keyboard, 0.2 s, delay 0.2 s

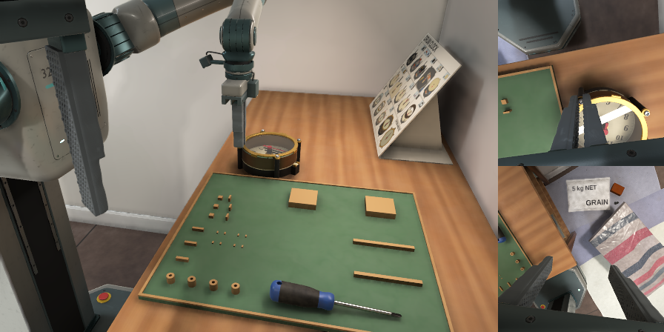R -156 161 216, 0 100 0, -74 0 -67, 92. L -25 428 914, 0 100 0, 25 0 97, 8. Base. Camera 508, 0 48 88, 100 0 0

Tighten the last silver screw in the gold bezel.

L> e17 x8
